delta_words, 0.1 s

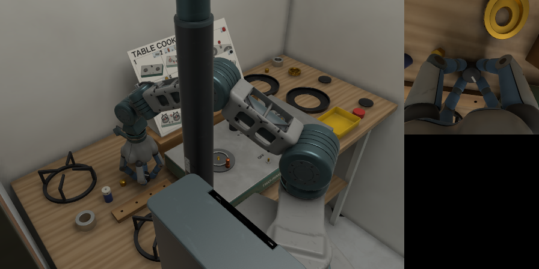R -204 811 777, 0 100 0, 100 0 9, 33, tips 0 -26 157, 26 0 158, 0 26 158, -26 0 158. Base. Camera 832, -1 64 77, 100 2 0

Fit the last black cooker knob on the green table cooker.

R right 0 close 18t500534476i450500458m500450458r550500458 B500500500
